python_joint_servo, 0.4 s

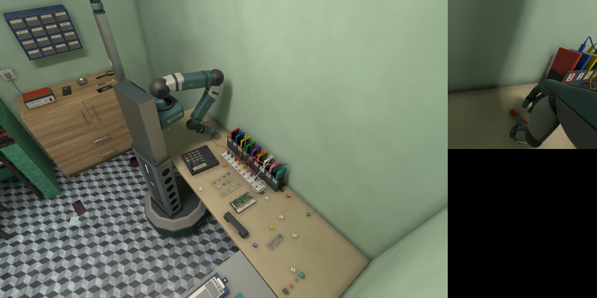R joints 22 86 131 -82 42, 366 -85 35, 39 28 -88, 59 -81 1, 11, tips 17 28 107, 17 65 108, 6 44 74. Torso joints 806. Base. Camera -541 -1028 1249, 51 46 -73, 68 -73 1
arm.servo_j([0.378, 1.498, 2.284, -1.440, 0.728])
arm.gripper.move(0.011)
arm.move_thumb(0.017, 0.028, 0.107)
arm.move_index(0.017, 0.065, 0.108)
arm.move_middle(0.006, 0.044, 0.074)
torso.move(0.806)
base.move(0.000, 0.000, 0.000)

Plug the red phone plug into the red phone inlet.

arm.servo_j([0.332, 1.486, 2.196, -1.279, 0.592])
arm.gripper.move(0.003)
arm.move_thumb(0.017, 0.031, 0.106)
arm.move_index(0.018, 0.062, 0.107)
